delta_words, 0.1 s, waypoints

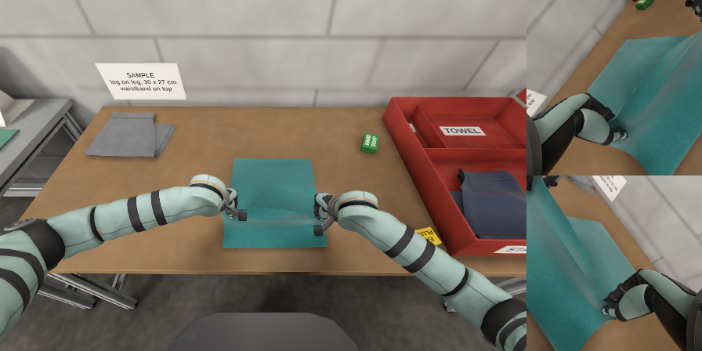R 159 596 336, 0 100 -1, -22 1 98, 0, tips 13 30 105, 18 42 106, 3 41 106. L -90 593 341, 1 99 -14, -17 -14 -97, 0, tips 14 -30 105, 18 -43 106, 4 -37 104. Base. Head 0 49. Camera 1466, 0 78 63, 100 0 0

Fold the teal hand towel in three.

R down 10 away 10 tipaway 0t506542473i496472483m502486491 L down 10 away 15 tipaway 2 open 1t505458473i496527484m501511492 B500499500 E501500
